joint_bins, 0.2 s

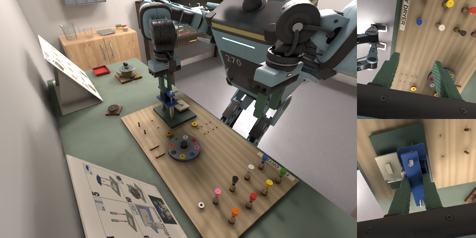R joints 138 18 -102 94 -72 85 -17, 495 -45 154, 1 -3 -100, 100 0 1, 21. L joints 147 67 -94 121 111 -103 -34, 398 314 226, 0 0 -100, 100 0 0, 54. Torso joints 383. Base. Camera 800 510 522, -42 -65 -64, -83 56 -3

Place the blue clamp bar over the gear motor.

128 127 128 127 129 129 128 92 128 128 128 128 128 128 128 125 128 128 128 128
